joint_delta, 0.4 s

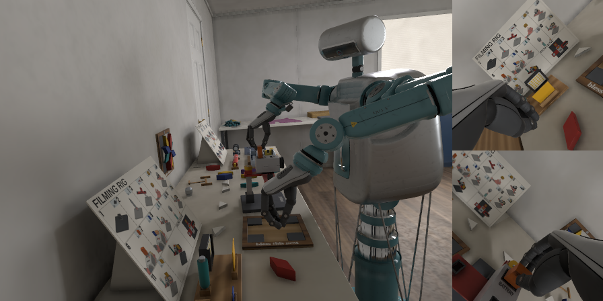R joints 110 20 -93 122 62 -90 99, 438 -12 239, 3 1 -100, 100 8 3, 11, tips 14 34 124, 22 60 125, 5 60 125. L joints 54 105 -63 118 76 -36 26, 407 482 154, 0 1 -100, -100 -1 0, 0, tips 14 -44 124, 24 -51 125, 6 -53 125. Torso joints 291. Base. Camera 454 1119 454, 10 -98 -19, -99 -8 -8

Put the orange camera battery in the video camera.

R482499484503476505507489t503529487i498484494m500485493 L500498501499500499500500t501497499i500502500m500502500
